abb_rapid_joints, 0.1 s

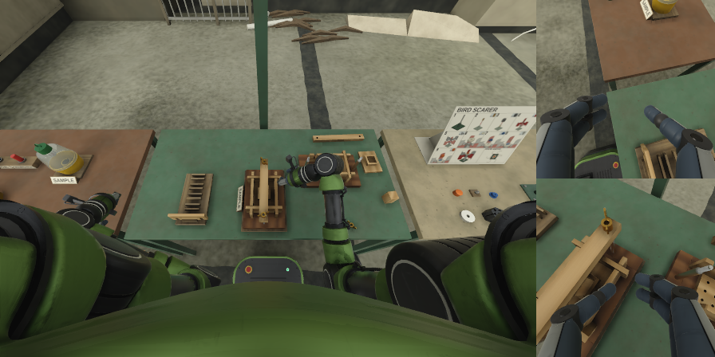R joints -5 -4 120 49 -105 63, 481 -76 176, 48 27 -84, 58 -81 7, 26, tips 0 -22 146, 12 21 147, -12 21 147. L joints 65 -9 137 36 -90 98, 301 559 242, 16 51 -85, 95 -31 0, 50, tips 0 34 145, 12 -33 146, -12 -33 147. Torso joints 708. Base. Head 0 62. Camera 96 1 875, 47 0 -88, 0 -100 0
T_ROB_R: MoveAbsJ [-4.6,-4.2,119.9,48.5,-104.6,63.1], vmax, fine, tool0;
T_ROB_R: g_MoveTo 25.7;
T_ROB_R: Set_thumb [0.0,-21.8,145.6];
T_ROB_R: Set_index [11.5,21.2,146.8];
T_ROB_R: Set_middle [-11.5,20.9,146.7];
T_ROB_L: MoveAbsJ [64.8,-9.3,136.7,35.9,-90.5,97.9], vmax, fine, tool0;
T_ROB_L: g_MoveTo 49.8;
T_ROB_L: Set_thumb [0.0,34.1,145.3];
T_ROB_L: Set_index [11.5,-32.7,146.4];
T_ROB_L: Set_middle [-11.5,-32.9,146.6];
Set_torso [708.0];
Set_base [0.0,0.0,0.0];
Set_head [0.1,61.9];

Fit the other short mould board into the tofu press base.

T_ROB_R: MoveAbsJ [-16.9,-2.8,118.5,48.5,-103.2,64.3], vmax, fine, tool0;
T_ROB_R: g_MoveTo 25.4;
T_ROB_R: Set_thumb [0.0,-21.8,145.5];
T_ROB_R: Set_index [11.5,21.3,146.8];
T_ROB_R: Set_middle [-11.5,21.0,146.7];
T_ROB_L: g_MoveTo 50.0;
T_ROB_L: Set_thumb [0.0,33.4,145.3];
T_ROB_L: Set_index [11.5,-32.4,146.3];
T_ROB_L: Set_middle [-11.5,-32.2,146.5];
Set_base [-0.2,-0.1,0.0];
